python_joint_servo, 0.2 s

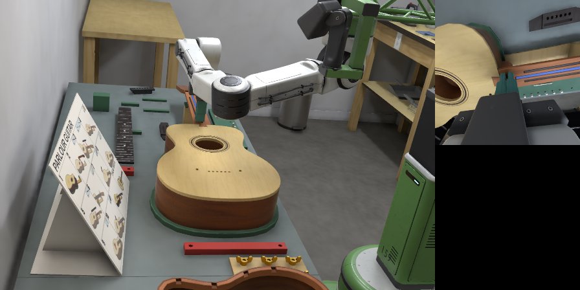R joints -28 79 87 112 -81 -97 -83, 684 -192 988, 0 0 -100, 0 -100 0, 4. Torso joints 446. Base. Camera 969 1390 1624, -20 -89 -41, -98 16 12
arm.servo_j([-0.485, 1.381, 1.515, 1.946, -1.411, -1.688, -1.451])
arm.gripper.move(0.004)
torso.move(0.446)
base.move(0.000, 0.000, 0.000)

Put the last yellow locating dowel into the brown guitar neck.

arm.servo_j([-0.484, 1.379, 1.519, 1.943, -1.408, -1.687, -1.448])
arm.gripper.move(0.000)
